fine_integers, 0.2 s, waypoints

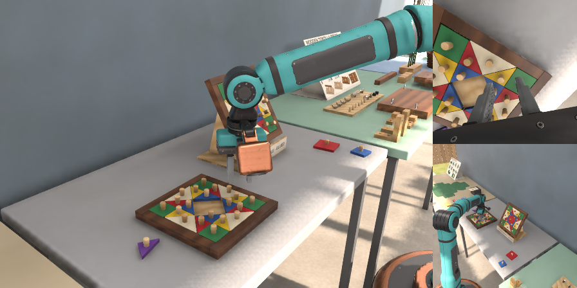R 623 334 80, 0 0 -100, -81 -58 0, 34. Base. Camera 268 1106 526, 44 -81 -39, -88 -48 1
62251,33352,8023,-27915,14401,71,3364,0,0,0

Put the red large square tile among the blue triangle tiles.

60980,26926,8457,-27905,14414,39,3364,53,75,8
